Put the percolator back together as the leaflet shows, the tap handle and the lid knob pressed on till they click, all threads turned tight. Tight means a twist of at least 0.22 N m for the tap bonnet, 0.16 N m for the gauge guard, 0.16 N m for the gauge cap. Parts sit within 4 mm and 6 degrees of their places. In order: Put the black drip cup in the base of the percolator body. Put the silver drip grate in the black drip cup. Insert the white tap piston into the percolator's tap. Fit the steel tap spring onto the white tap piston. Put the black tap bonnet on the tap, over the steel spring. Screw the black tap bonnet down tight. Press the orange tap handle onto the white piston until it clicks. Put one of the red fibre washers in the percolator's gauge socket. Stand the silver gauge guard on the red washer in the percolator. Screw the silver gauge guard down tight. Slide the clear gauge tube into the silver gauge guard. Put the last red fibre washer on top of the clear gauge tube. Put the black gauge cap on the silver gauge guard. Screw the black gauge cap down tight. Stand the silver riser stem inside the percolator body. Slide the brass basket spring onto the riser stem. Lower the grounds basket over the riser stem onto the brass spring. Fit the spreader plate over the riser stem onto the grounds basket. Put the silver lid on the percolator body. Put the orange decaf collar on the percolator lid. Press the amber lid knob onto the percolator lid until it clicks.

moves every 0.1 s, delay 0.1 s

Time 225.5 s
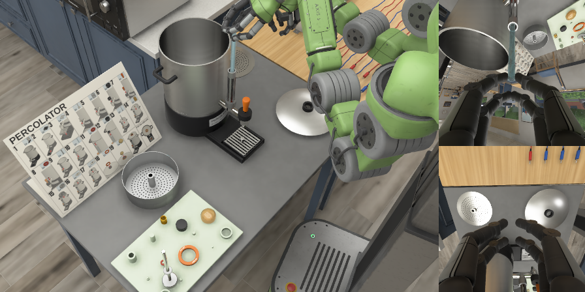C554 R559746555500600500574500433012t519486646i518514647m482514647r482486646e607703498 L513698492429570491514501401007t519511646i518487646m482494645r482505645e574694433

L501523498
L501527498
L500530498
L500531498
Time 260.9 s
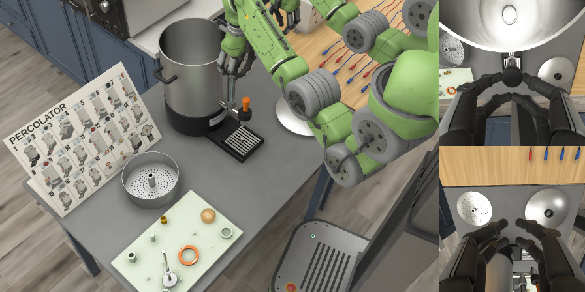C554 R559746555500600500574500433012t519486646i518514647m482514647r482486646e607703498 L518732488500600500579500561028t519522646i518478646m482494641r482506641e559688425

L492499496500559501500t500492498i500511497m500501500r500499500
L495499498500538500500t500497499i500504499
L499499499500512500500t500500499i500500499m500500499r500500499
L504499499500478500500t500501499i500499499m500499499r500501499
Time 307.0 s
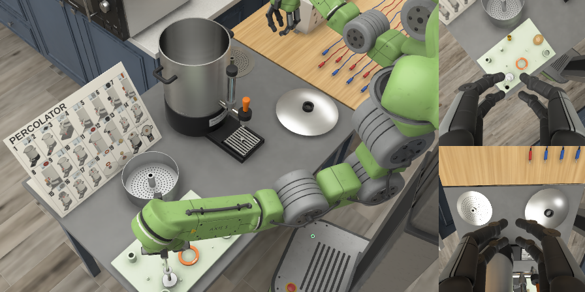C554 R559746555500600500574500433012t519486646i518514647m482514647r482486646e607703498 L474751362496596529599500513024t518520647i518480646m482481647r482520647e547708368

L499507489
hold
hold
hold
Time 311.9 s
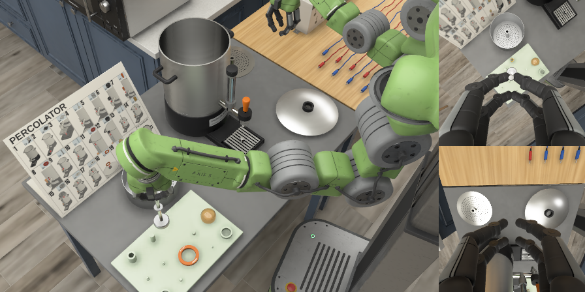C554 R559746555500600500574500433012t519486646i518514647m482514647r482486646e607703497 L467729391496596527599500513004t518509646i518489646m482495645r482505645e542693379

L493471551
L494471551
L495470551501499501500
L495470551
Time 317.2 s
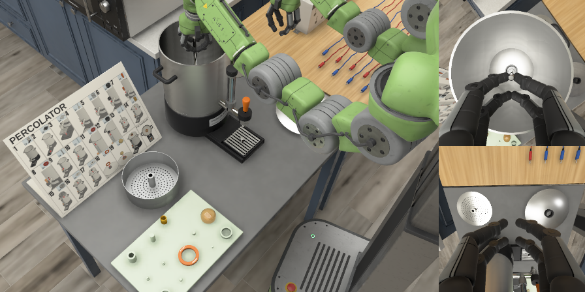C554 R559746555500600500574500433012t519486646i518514647m482514647r482486646e608702497 L489728513496596527599500514004t518509646i518489646m482495645r482505645e539690439

hold
L500499498
L499501498
L499503498
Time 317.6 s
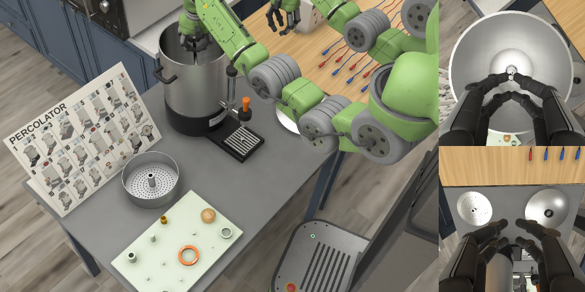C554 R559746555500600500574500433012t519486646i518514647m482514647r482486646e608702497 L488728513496596527599500514004t518509646i518489646m482495645r482505645e539690439

L500504498
L500504498
L501505498t500486494i499522488
L501505498
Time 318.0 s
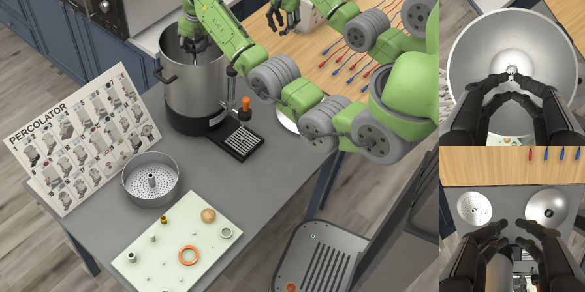C554 R559746555500600500574500433012t519486646i518514647m482514647r482486646e608702497 L488730513496596527599500514004t518509646i518489646m482495645r482505645e538690439

L501505498
L501505498
L501507498
L501508498i499521489
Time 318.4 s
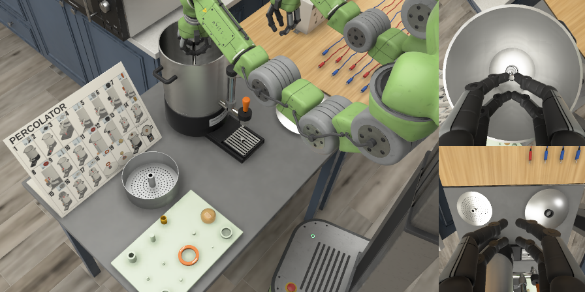C554 R559746555500600500574500433012t519486646i518514647m482514647r482486646e608702497 L488731513495596528599501514004t518509646i518489646m482495645r482505645e539691438

L500499498
hold
hold
Li499521490
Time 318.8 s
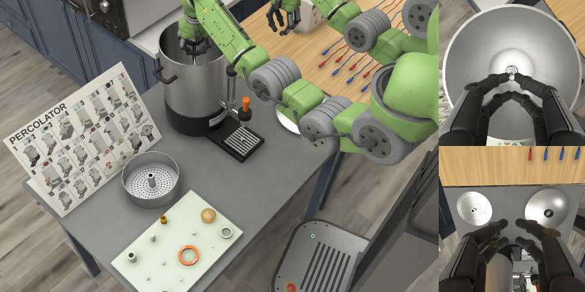C554 R559746555500600500574500433012t519486646i518514647m482514647r482486646e607702497 L488731513496596528599501514004t518509647i518489645m482495645r482505645e538691438

hold
hold
hold
L501497498
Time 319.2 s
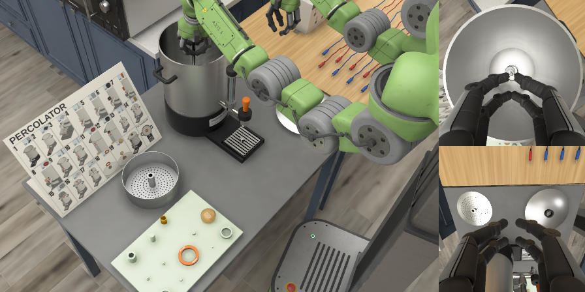C554 R559746555500600500574500433012t519486646i518514647m482514647r482486646e608702497 L488731513496596528599500514004t518509647i518489646m482495645r482505645e539691438

L501495499
hold
L501497498
hold
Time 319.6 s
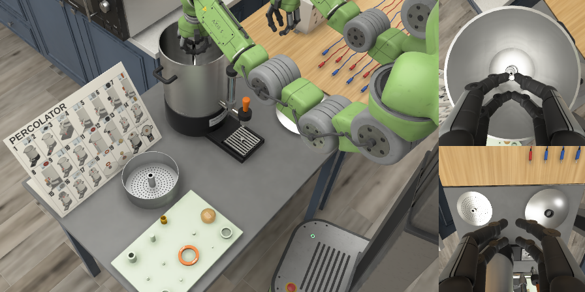C554 R559746555500600500574500433012t519486646i518514647m482514647r482486646e608702497 L488730513496596527599500514004t518509647i518489646m482495645r482505645e539691439

Li499521490
hold
hold
hold
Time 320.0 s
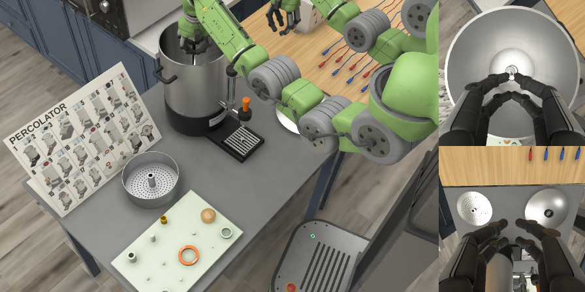C554 R559746555500600500574500433012t519486646i518514647m482514647r482486646e608702497 L488730513496596527599501514004t518509647i518489646m482495645r482505645e539691438

Li499521490
Li499521490
Lt500485493i499521490
Li499521490
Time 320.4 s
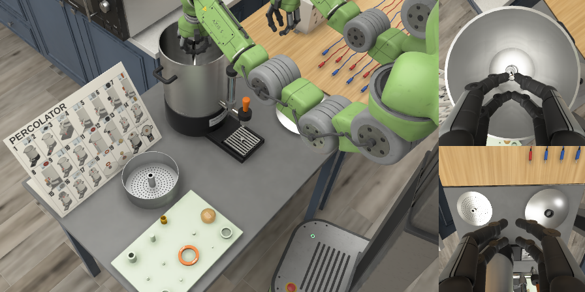C554 R559746555500600500574500433012t519486646i518514647m482514647r482486646e608702497 L488730513496596527599500514004t518509647i518489646m482495645r482505645e539691438

Li499521490
Li499521490
L500500498500500499500i499521490
L500501497i499521490
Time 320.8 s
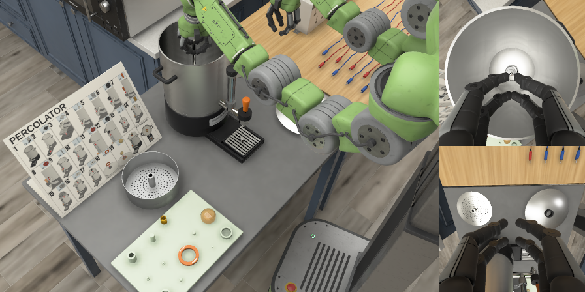C554 R559746555500600500574500433012t519486646i518514647m482514647r482486646e608702497 L488730513496596527599500514004t518509647i518489646m482495645r482505645e539691438

L500503496i498521490
L501505496i498521490
L501505497i498521490
L501507497i498521490
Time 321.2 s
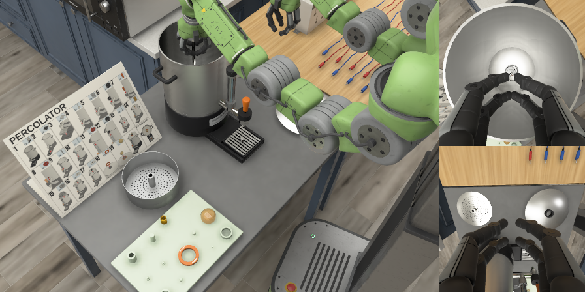C554 R559746555500600500574500433012t519486646i518514647m482514647r482486646e608702497 L488731513496596527599500514004t518509647i518489646m482495645r482505645e538691438

L500509498i498521490
L500499498i498521490
Li498521490
L500499498500500500500i498521490
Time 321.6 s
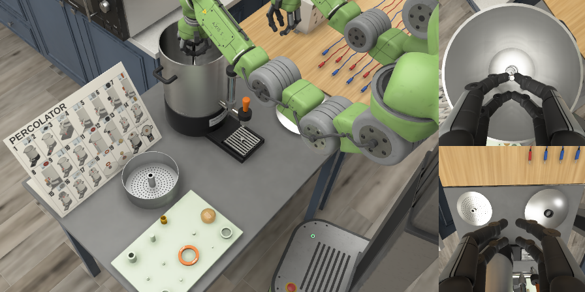C554 R559746555500600500574500433012t519486646i518514647m482514647r482486646e607702497 L488731513496596528599500514004t518509647i518489646m482495645r482505645e538691438

Li498521490
Li498521490
Li498521490
L501498498i498521490
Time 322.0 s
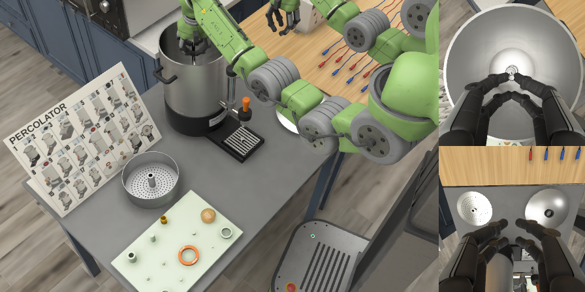C554 R559746555500600500574500433012t519486646i518514647m482514647r482486646e608702497 L488731513496596528599500514004t518509647i518489646m482495645r482505645e538691438

L501496498i498521490
L500495498i498521490
Li498521490
L501498498i498521490
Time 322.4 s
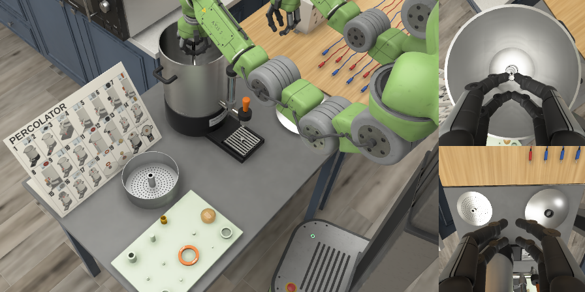C554 R559746555500600500574500433012t519486646i518514647m482514647r482486646e608702497 L488730513496596528599500514004t518509647i518489646m482495645r482505645e538691438

Li498521490
L501499498500500500500i498521490
L501499498i498521490
Li498521490
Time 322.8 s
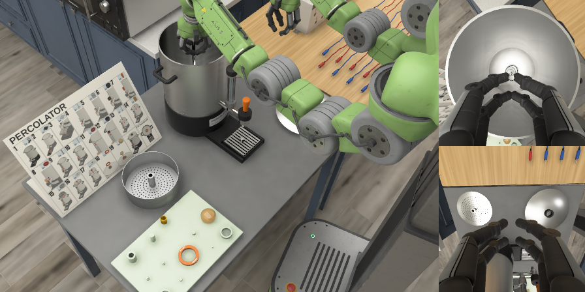C554 R559746555500600500574500433012t519486646i518514647m482514647r482486646e608702497 L488730513496596528599500514004t518509647i518489646m482495645r482505645e538691438

Li498520490
Lt501485492i498520490
Li498520490
Li498520490
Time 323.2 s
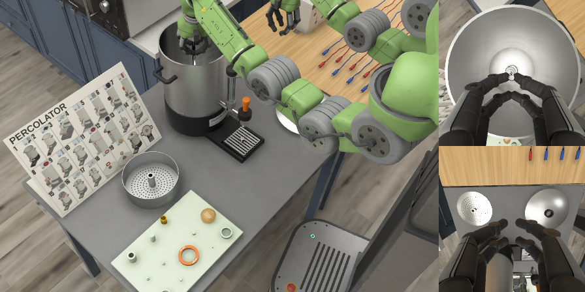C554 R559746555500600500574500433012t519486646i518514647m482514647r482486646e608702497 L488730513496596527599500514004t518509647i518489646m482495645r482505645e538690438

Li498521490
Li498521490
Li498521490
L500501498i498521490
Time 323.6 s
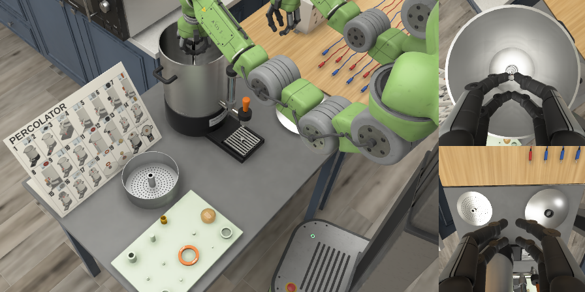C554 R559746555500600500574500433012t519486646i518514647m482514647r482486646e608702497 L488730513496596528599500514004t519509646i518489646m482495645r482505645e538690438

L500503497i498521490
L500504497i498521490
L501505498500500500500i498521490
L501506498t500485493i498521491
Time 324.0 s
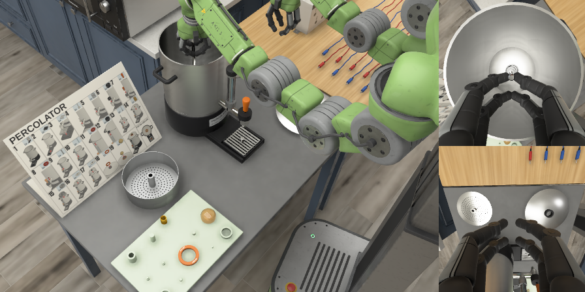C554 R559746555500600500574500433012t519486646i518514647m482514647r482486646e608702497 L487731512496596528599500514004t519509646i518489646m482495645r482505645e538691438

L501499498500500500500i498521490
Li498521490
Li498521490
Li498520490
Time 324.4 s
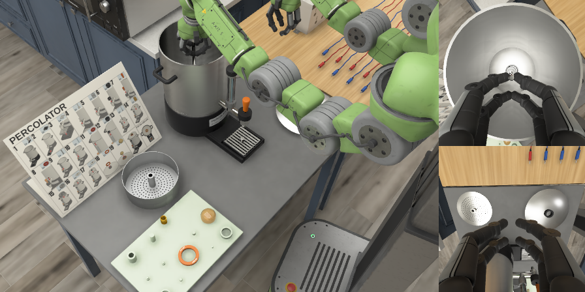C554 R559746555500600500574500433012t519486646i518514647m482514647r482486646e608702497 L488731513496596528599500514004t519509646i518489646m482495645r482505645e538691438

Li498520490
Li498520490
Li498520490
L501498498i498520490
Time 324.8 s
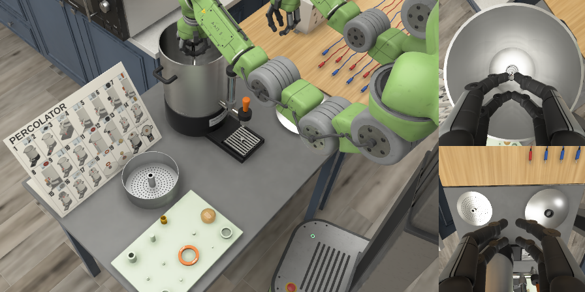C554 R559746555500600500574500433012t519486646i518514647m482514647r482486646e608702497 L487731513496596528599500514004t519509646i518489646m482495645r482505645e538691438

L501495498i499520490
L500495498i499520490
L500496498500500500500i499520490
Li499520490
